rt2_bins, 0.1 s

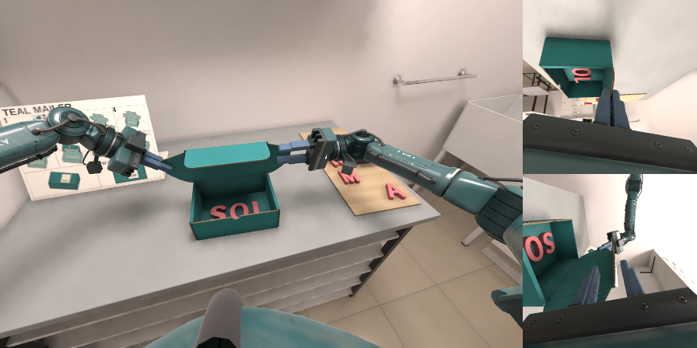R 515 -129 1061, -2 100 -2, -21 1 98, 34. L 572 178 1013, 18 -66 -73, 97 1 24, 2. Base. Head -9 41. Camera 112 -13 1359, 74 -11 -66, -15 -99 0

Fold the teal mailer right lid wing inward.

0 130 121 128 118 108 136 170 128 128 128 128 128 128 255 128 128 128 128 128
